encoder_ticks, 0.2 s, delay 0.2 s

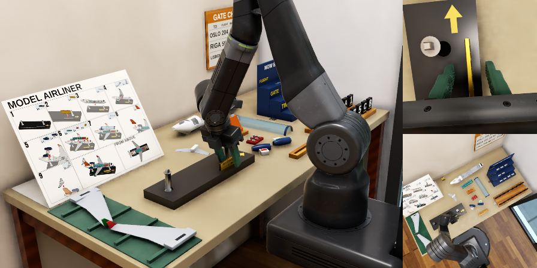R joints -11 35 120 -38 35 -46, 414 -64 43, 0 -36 -93, -100 0 -1, 45. Torso joints 422. Base. Camera -334 923 596, 61 -71 -36, -77 -64 -4
1925,2447,3415,1615,2444,1530,45,422,0,0,2048

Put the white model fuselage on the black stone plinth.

1925,2445,3414,1618,2446,1527,72,422,0,0,2048
